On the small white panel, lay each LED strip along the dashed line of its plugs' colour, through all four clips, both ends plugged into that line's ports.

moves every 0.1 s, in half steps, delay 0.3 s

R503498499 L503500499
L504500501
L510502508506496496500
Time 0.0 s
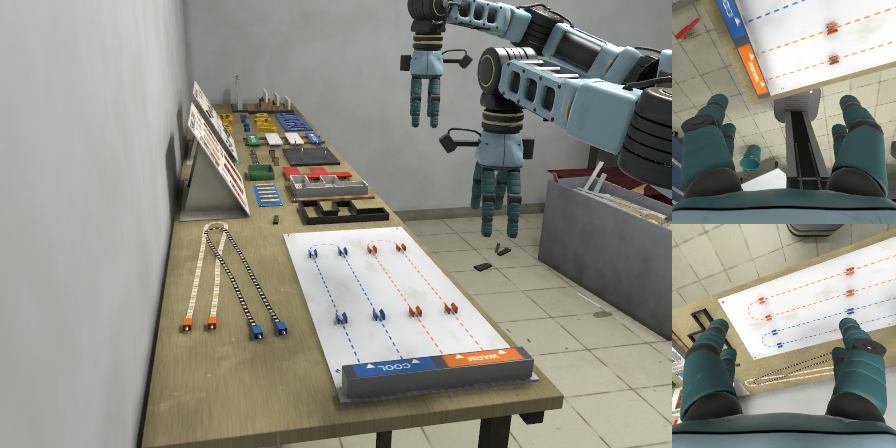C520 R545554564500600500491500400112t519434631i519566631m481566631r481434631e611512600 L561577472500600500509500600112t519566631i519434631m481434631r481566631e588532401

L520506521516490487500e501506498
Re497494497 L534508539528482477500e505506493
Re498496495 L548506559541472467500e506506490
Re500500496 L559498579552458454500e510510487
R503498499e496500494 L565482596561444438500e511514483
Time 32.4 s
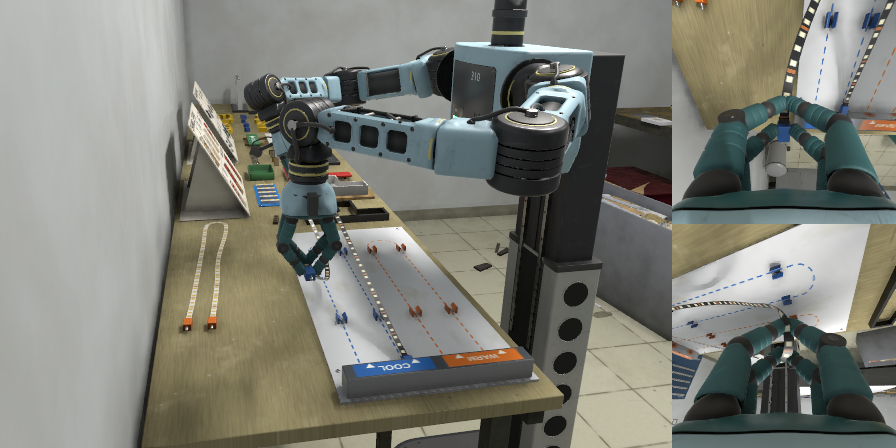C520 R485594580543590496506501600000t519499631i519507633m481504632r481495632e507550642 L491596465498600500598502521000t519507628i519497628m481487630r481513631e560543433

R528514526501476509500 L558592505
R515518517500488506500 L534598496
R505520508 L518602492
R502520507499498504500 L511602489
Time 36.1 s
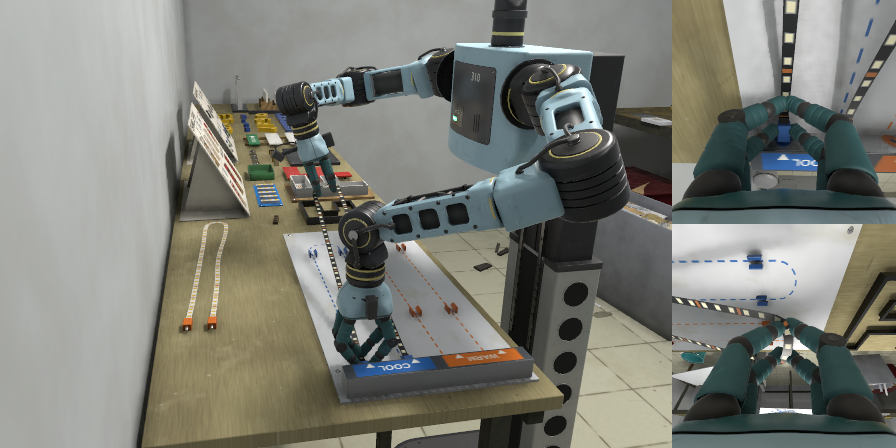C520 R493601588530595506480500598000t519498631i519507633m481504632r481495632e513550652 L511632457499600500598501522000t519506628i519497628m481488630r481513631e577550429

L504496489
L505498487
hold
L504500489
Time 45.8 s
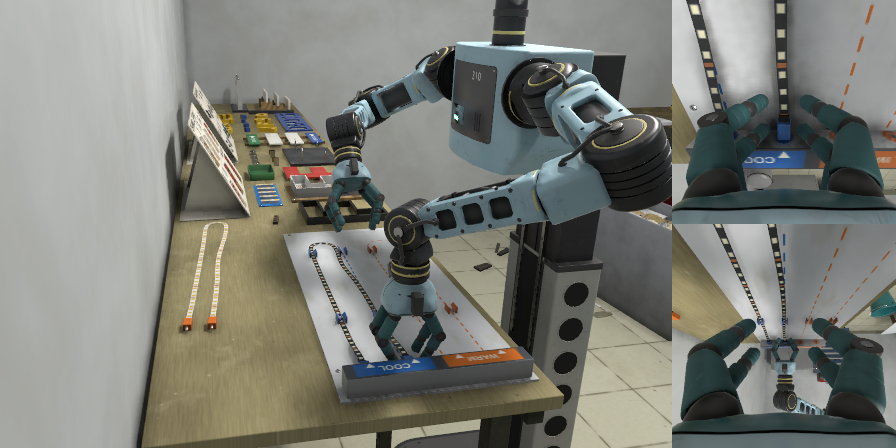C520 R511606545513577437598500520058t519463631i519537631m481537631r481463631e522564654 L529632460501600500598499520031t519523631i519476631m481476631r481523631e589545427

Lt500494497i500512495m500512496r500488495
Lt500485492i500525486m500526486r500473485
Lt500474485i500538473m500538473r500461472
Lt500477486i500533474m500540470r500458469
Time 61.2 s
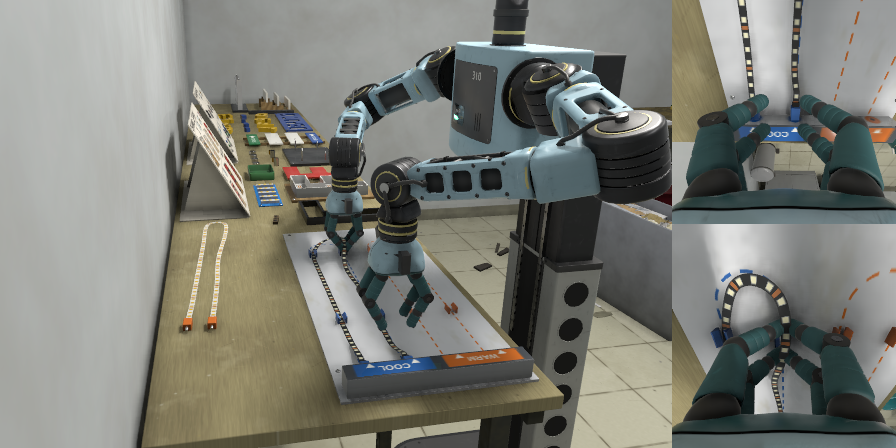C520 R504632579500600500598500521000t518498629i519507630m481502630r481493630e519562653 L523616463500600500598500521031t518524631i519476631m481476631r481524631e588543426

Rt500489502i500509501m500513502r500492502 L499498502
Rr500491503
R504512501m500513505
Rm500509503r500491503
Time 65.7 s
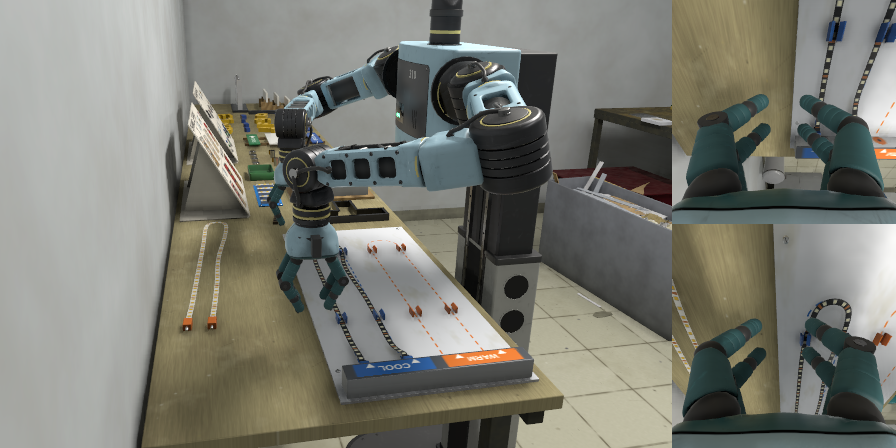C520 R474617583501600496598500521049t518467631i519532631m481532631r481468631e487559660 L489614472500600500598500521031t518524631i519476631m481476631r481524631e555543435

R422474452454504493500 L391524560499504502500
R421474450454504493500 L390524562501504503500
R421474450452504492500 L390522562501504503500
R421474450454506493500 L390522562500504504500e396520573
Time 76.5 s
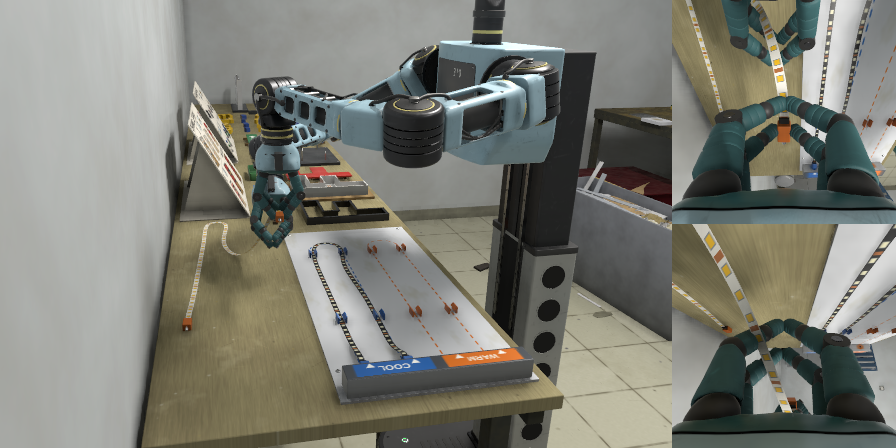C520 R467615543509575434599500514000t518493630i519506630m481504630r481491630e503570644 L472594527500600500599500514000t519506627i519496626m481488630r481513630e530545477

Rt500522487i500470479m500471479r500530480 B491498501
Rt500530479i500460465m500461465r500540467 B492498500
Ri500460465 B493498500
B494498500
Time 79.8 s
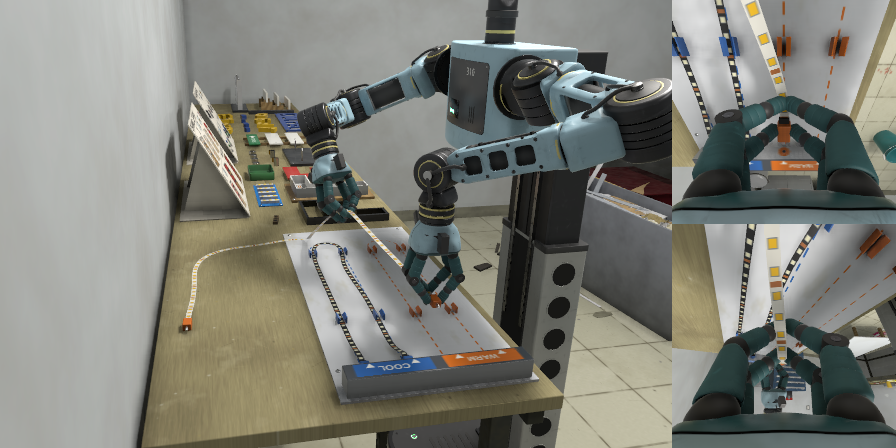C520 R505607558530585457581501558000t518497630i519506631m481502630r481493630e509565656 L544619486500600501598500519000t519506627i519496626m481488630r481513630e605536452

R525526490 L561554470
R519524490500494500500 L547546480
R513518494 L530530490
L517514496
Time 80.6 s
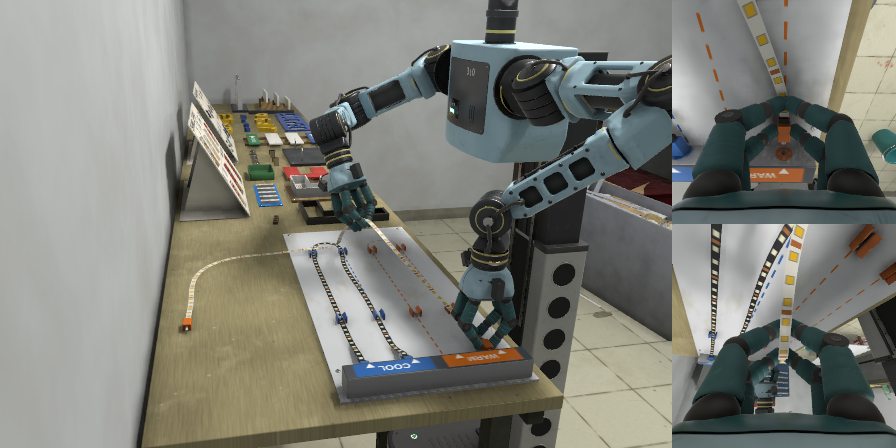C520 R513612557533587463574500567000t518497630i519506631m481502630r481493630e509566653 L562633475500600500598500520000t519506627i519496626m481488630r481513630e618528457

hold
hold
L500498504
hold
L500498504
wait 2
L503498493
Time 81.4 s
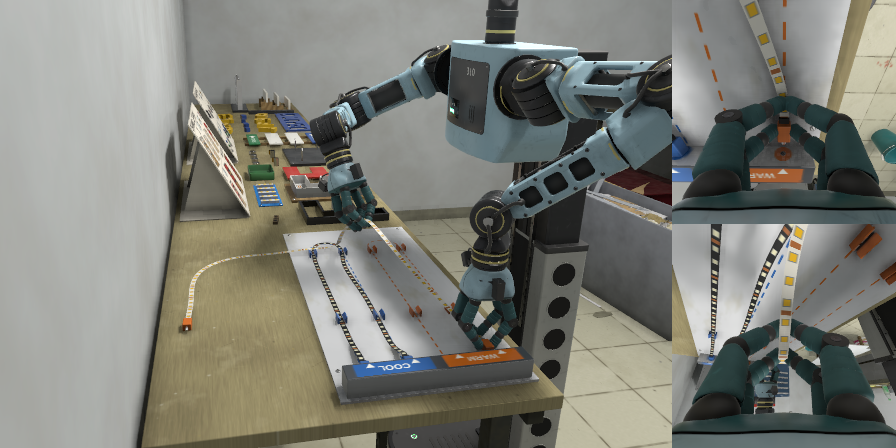C520 R513612557533587463574500567000t518497630i519506631m481502630r481493630e509566653 L562633475500600500598500521000t519506627i519496626m481488630r481513630e618528457

L505498483
L505498476
L506500474
L506500474
L508498475
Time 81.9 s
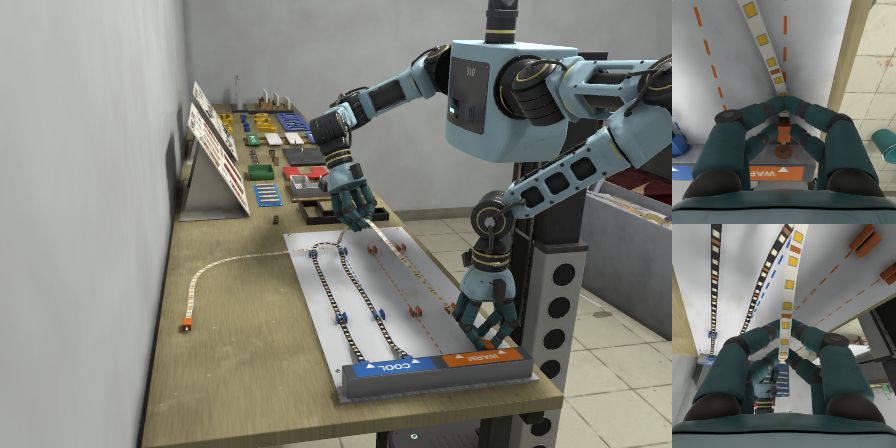C520 R513612557533587463574500567000t518497630i519506631m481502630r481493630e509566653 L563633474500600500598500521000t519506627i519496626m481488630r481513630e618528457

L508498475
L508498475
L505500476
hold
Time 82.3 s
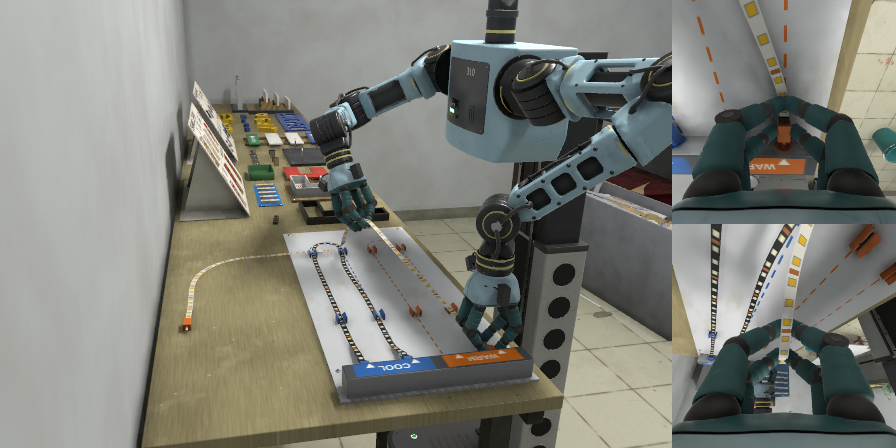C520 R513612557533587463574500567000t518497630i519506631m481502630r481493630e509566653 L563633470500600500598500520000t519506627i519496626m481488630r481513630e619527457

L505502483
hold
hold
hold
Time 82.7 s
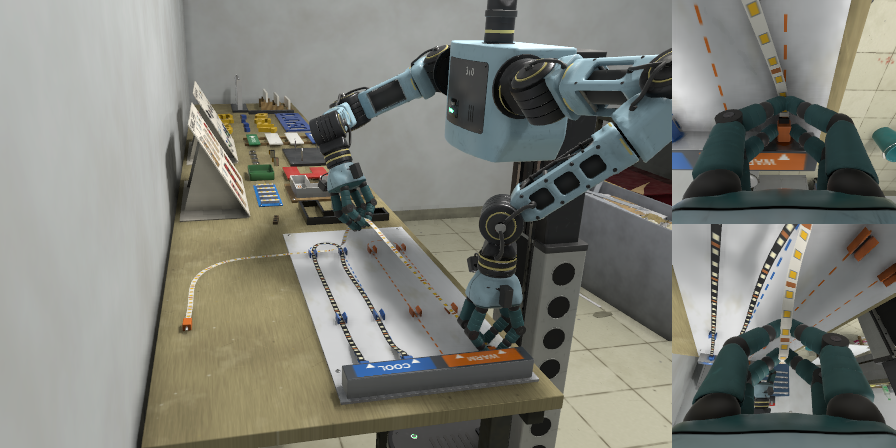C520 R513612558533587462574500567000t518497630i519506631m481502630r481493630e509566653 L564633468500600500598500520000t519506627i519496626m481488630r481513630e620526458

L501500498
L500500506
L499500508
hold
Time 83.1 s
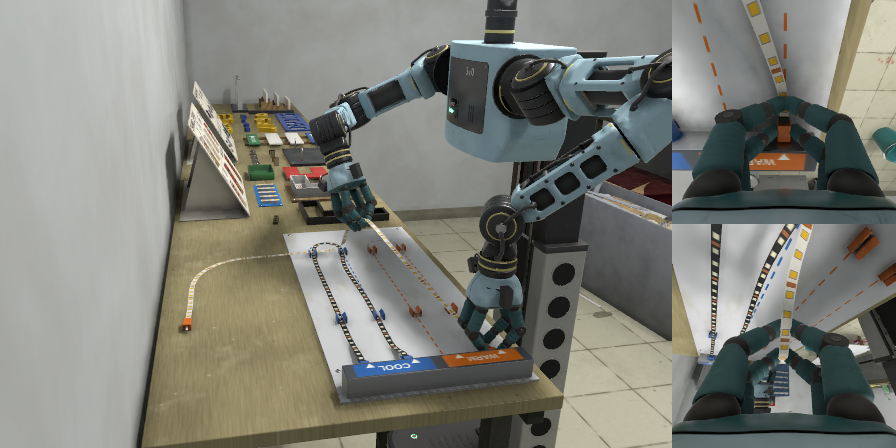C520 R513612558533587463574500567000t518497630i519506631m481502630r481493630e509566653 L564633468500600500598500520000t519506627i519496626m481488630r481513630e620526458

hold
hold
hold
R501498503 L501498503
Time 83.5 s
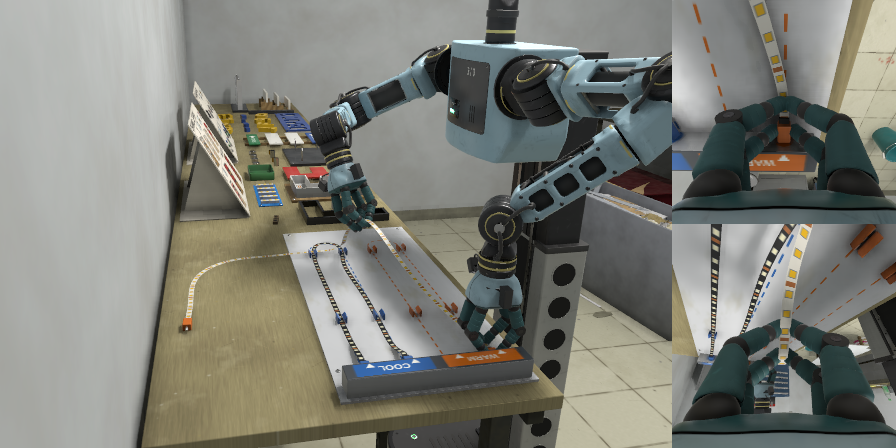C520 R513612557533587463574500567000t518497630i519506631m481502630r481493630e509566653 L564633468500600500598500521000t519506627i519496626m481488630r481513630e619527457

Lt500480488i500529477m500540470r500460470
Lt500488494i500520487m500531481r500469481
L501498503t500504501i500499499m500509495r500491495
Lt500516504i500482504m500491501r500509501
Lt500518504i500479505m500488501r500511501
Li500479504m500487501r500512501
Lt500506501i500490502m500493501r500507501
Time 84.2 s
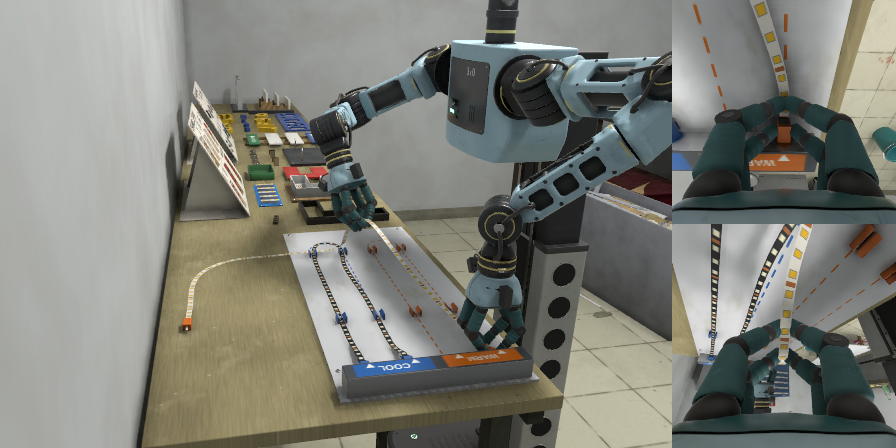C520 R513611557533587463574500567000t518497630i519506631m481502630r481493630e509566653 L564633468500600500598500521000t519507627i519496627m481487630r481513630e619527457

Lt500501500i500497500r500502500
L502496501i500501500m500501500
L500482504m500501500r500499500
L495466513
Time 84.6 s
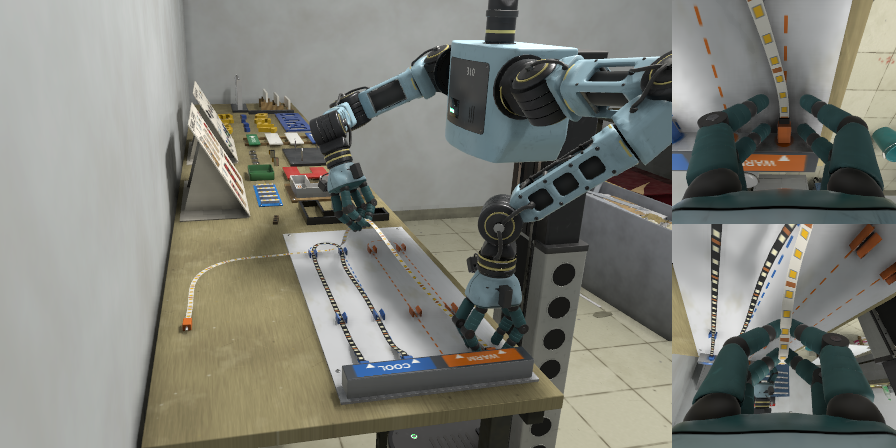C520 R513611557533587463574500567000t518497630i519506631m481502630r481493630e509566653 L564633468500600500598500520033t519524631i519475631m481476631r481524631e619527457

R503500503 L476454527501500498500
R504502501500498500500 L454452540
R504506500 L427464555
R505508498500496500500 L403480567
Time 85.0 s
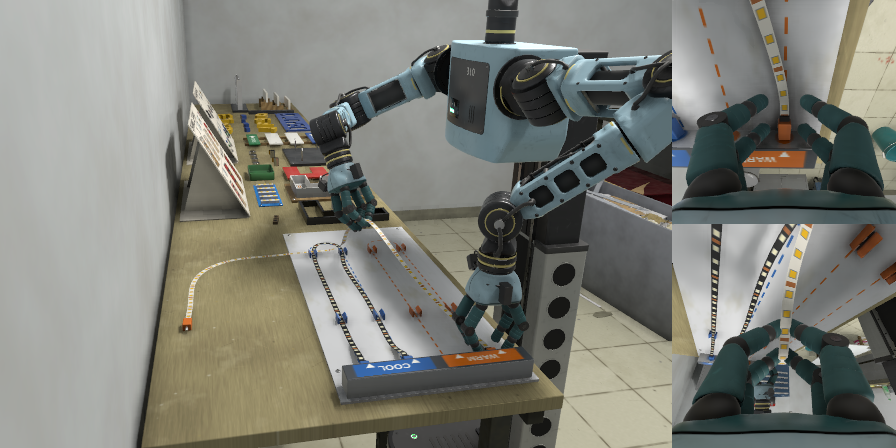C520 R513611557533587463574500567000t518497630i519506631m481502630r481493630e509566653 L563631469500600500598500520032t519524631i519476631m481476631r481524631e620526458

R505510498 L389492575500502500500
R507508498500496500500 L383498579
R509508499500496500500 L381498580
R509508499500496500500 L381498580499502502500
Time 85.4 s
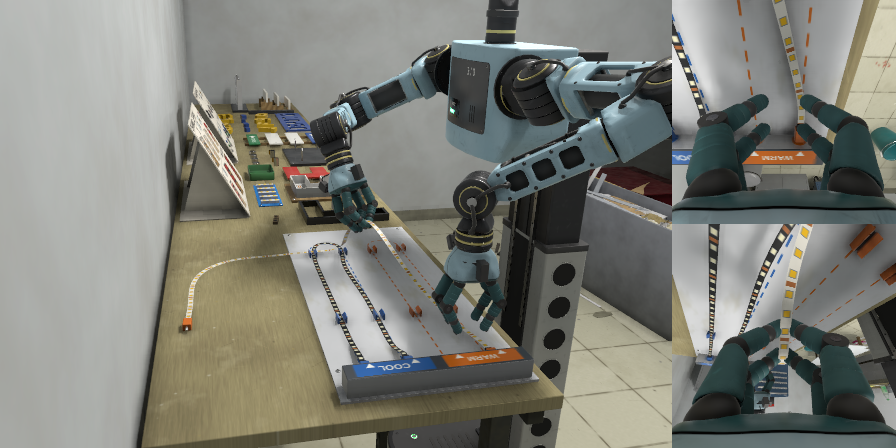C520 R514612557534587463574500568000t518497630i519506631m481502630r481493630e509567652 L553625476501600500598499520032t519524631i519476631m481476631r481524631e615530455

R509510499500496500500 L383498581
R510510497500496500500 L383498581501504503500e368558519
R510510497500496500500 L383500581e367550532
R509510499500496500500 L381500578
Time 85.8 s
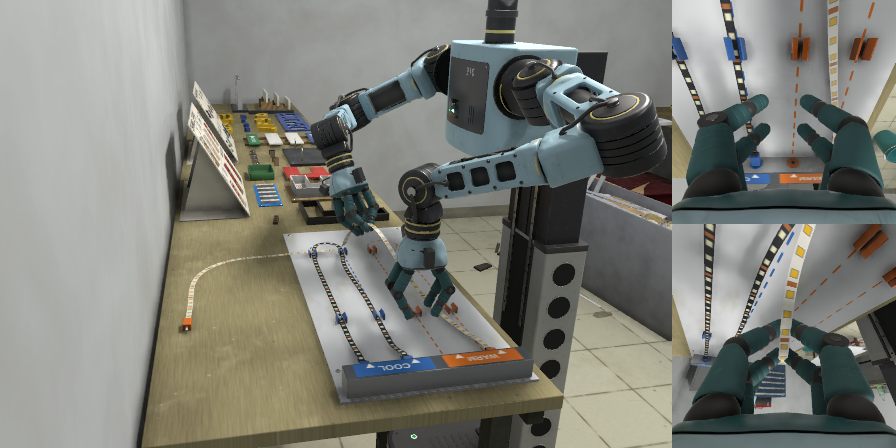C520 R515614556534587464572500569000t518497630i519506631m481502630r481493630e509567651 L534625488501600500598499520032t519524631i519476631m481476631r481524631e595543452

R509508499500496500500 L383500579499502502500
R509508499498496499500 L383498579
R507508498498496499500 L389498577499502502500
R507508498 L398498570
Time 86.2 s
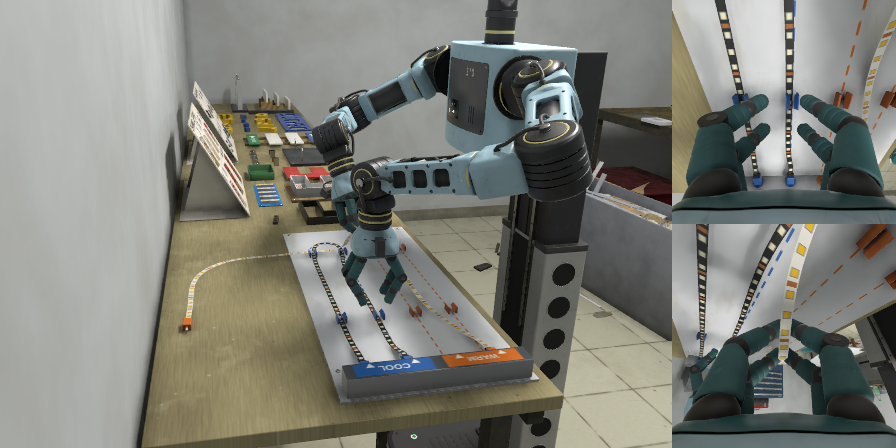C520 R516616555535587465571500571000t518497630i519506631m481502630r481493630e509568650 L515625501501600501598499518032t519524631i519476631m481476631r481524631e574552456

R507506498500498500500 L418498556
L438500543
R504502500500498500500 L465500525
hold
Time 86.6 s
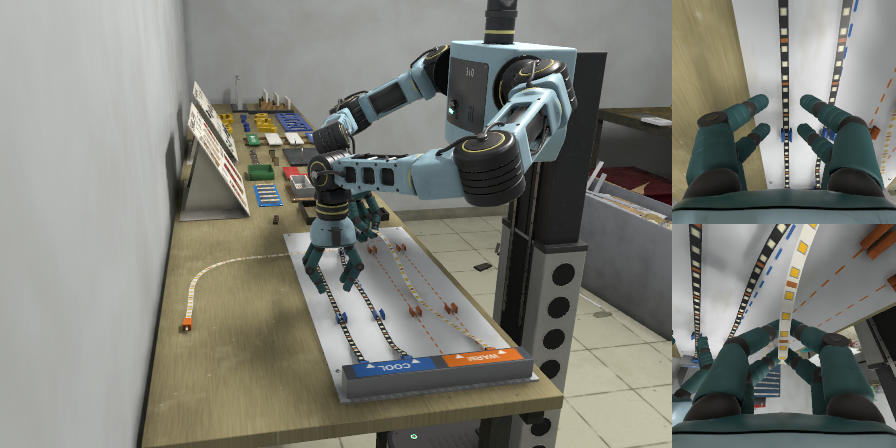C520 R517617555536586465569500572000t518497630i519506631m481502630r481493630e509569650 L497625513502600500599498517032t519524631i519476631m481476631r481524631e555557466

L496498505
hold
L502498501499502502500
L502500501
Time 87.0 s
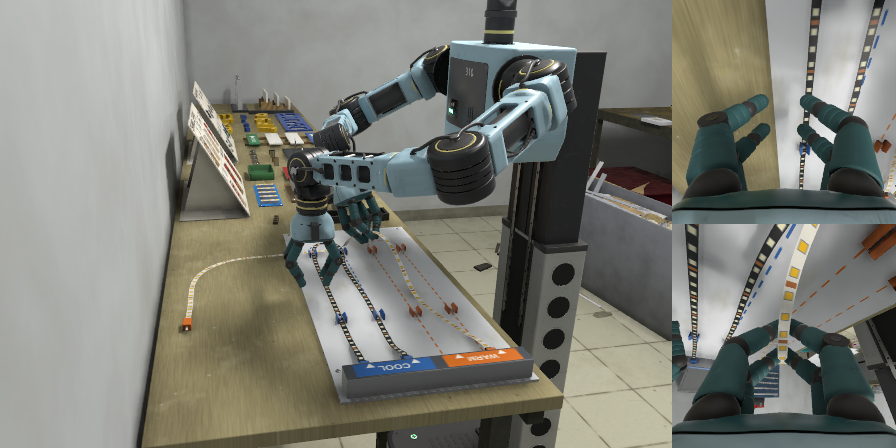C520 R517618555537586466568500573000t518497630i519506631m481502630r481493630e509569649 L489625518501600500599499517032t519524631i519476631m481476631r481524631e548558472

hold
B503501500
B512504500
B524507500
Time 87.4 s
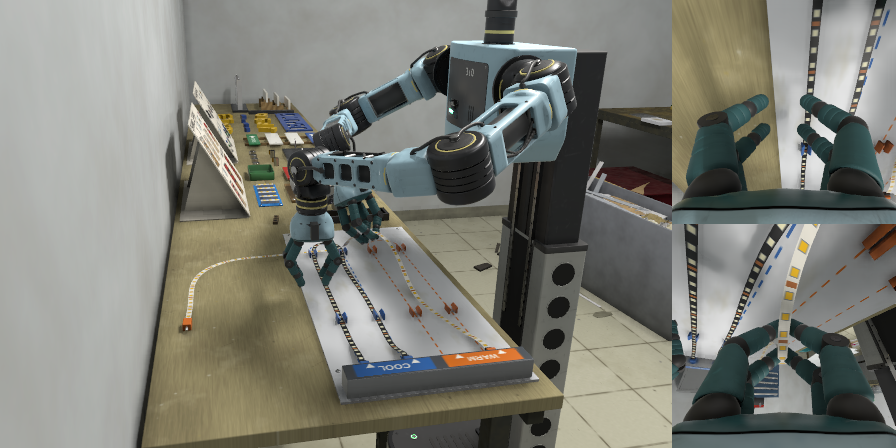C520 R517618555537586466568500573000t518497630i519506631m481502630r481493630e509569649 L488625519500600500599500516032t519524631i519476631m481476631r481524631e548558472

B534511500
B542513500
B545514500
B544514500
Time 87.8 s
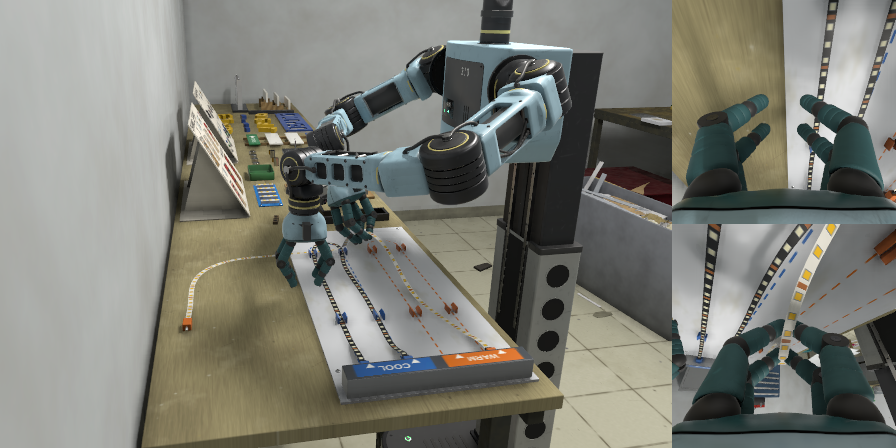C520 R512617552537586465568500573000t518497630i519506631m481502630r481493630e505569646 L483625516500600500599500516032t519524631i519476631m481476631r481524631e543558470

B539513499
L507494503 B530509499
B518505500
hold
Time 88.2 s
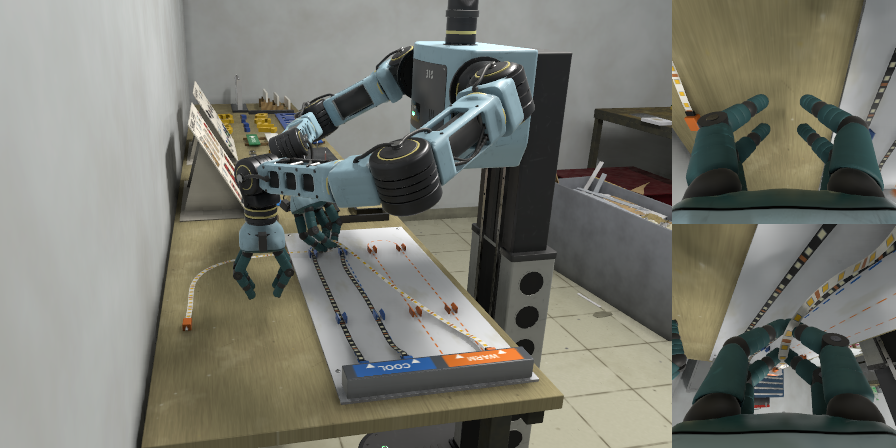C520 R493618541537586466568500573000t518497630i519506631m481502630r481493630e488569637 L464626505501600500599499516032t519524631i519476631m481476631r481524631e526558460

R506496507499500502500
hold
hold
R496502499
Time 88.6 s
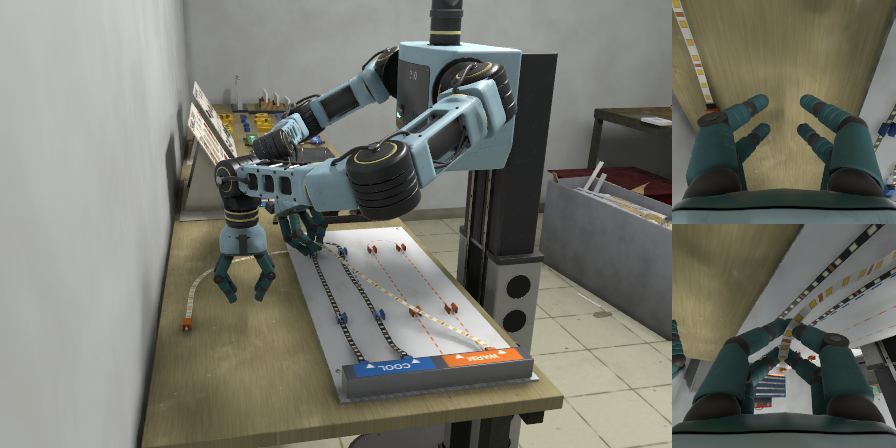C520 R487618538537586466568500573000t518497630i519506631m481502630r481493630e480569633 L458625502500600500599500516032t519524631i519476631m481476631r481524631e519558455

hold
hold
hold
hold
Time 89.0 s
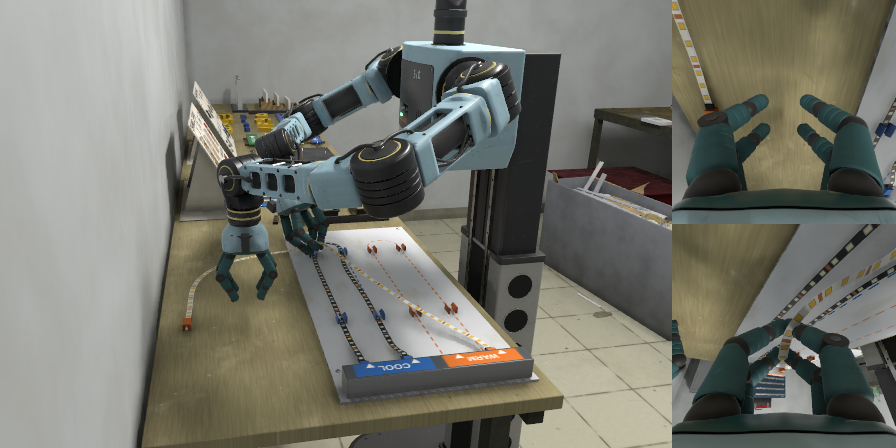C520 R487618538537587466568500573000t518497630i519506631m481502630r481493630e480569633 L459625502500600500599500516032t519524631i519476631m481476631r481524631e519558456

hold
hold
L484500496
L464498493
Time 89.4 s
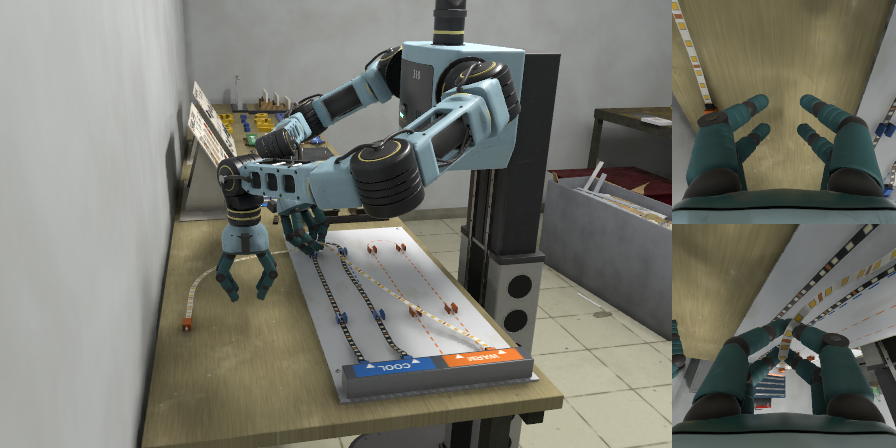C520 R488618538536587466568500573000t518497630i519506631m481502630r481493630e480569633 L459625502500600500599500516032t519524631i519476631m481476631r481524631e519558456

L433498485
L409498480
L395500476
L393498478
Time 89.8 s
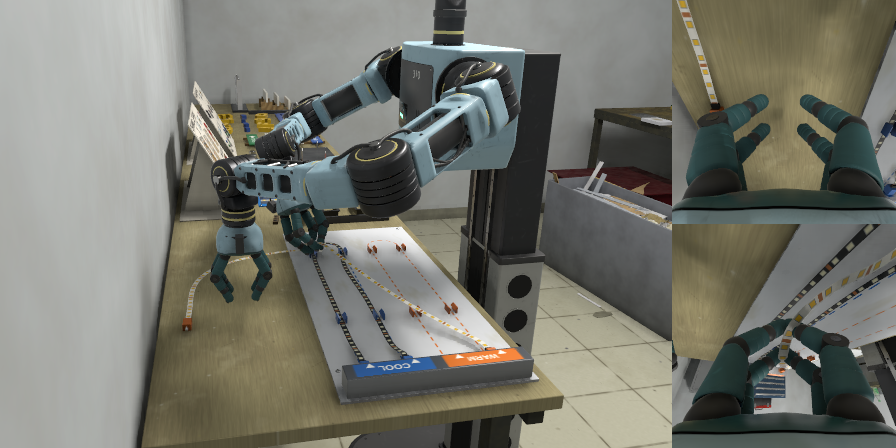C520 R488618538536587466568500573000t518497630i519506631m481502630r481493630e480569633 L455625501501600500599499516032t519524631i519476631m481476631r481524631e517558457

L409498480
L431498484
L459496490
hold
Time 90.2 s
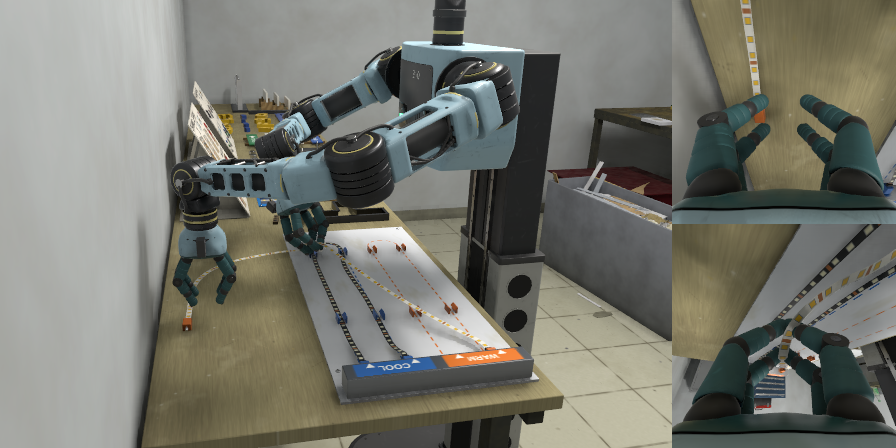C520 R488618538536587466568500573000t518497630i519506631m481502630r481493630e480569633 L439625497501600500599498516032t519524631i519476631m481476631r481524631e509558467

hold
hold
hold
hold
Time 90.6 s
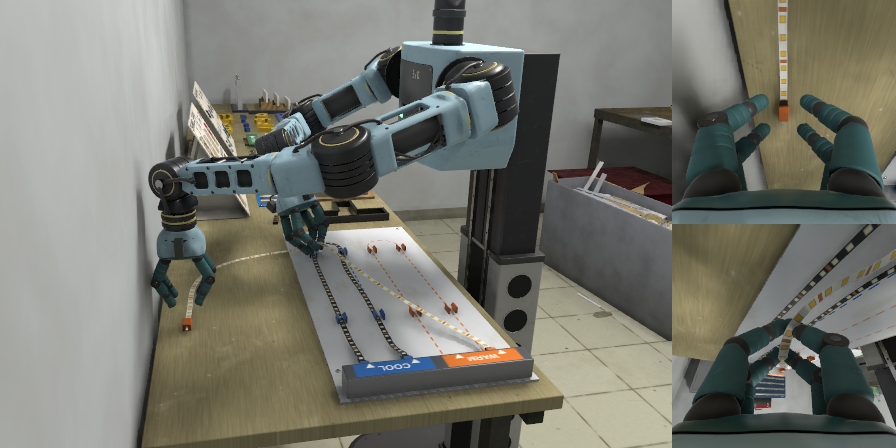C520 R488618538536587466568500573000t518497630i519506631m481502630r481493630e480569633 L431625496501600500599499516032t519524631i519476631m481476631r481524631e504557475

hold
hold
L504500500
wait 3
L504512501
L504528501
L506542502
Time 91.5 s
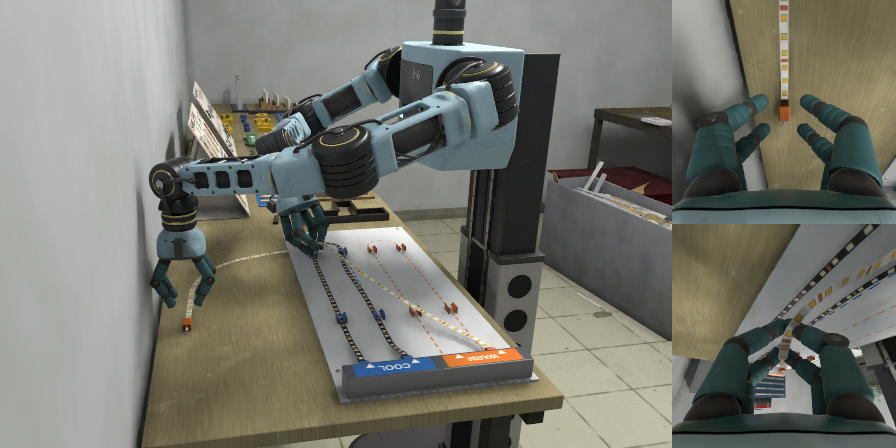C520 R488618538536587466568500573000t518497630i519506631m481502630r481493630e480569633 L431625496500600500599500516032t519524631i519476631m481476631r481524631e504557475

L505546504
L506542502
L504536501
L502522501
